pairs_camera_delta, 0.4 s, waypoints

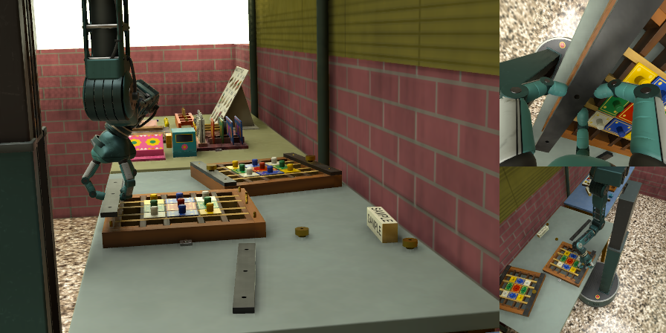R -305 75 1648, 4 98 20, 99 -7 12, 42, tips 0 -33 137, 23 14 136, -24 14 136. Base. Camera 438, -3 -98 -19

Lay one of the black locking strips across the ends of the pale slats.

position x=+0 y=+11 z=+2 grip=-15 thumb thumb_x=+0 thumb_y=+10 thumb_z=-4 index index_x=-1 index_y=-6 index_z=-2 middle middle_x=+2 middle_y=-6 middle_z=-2 | base forward=+0 left=+0 turn_left=+0.0
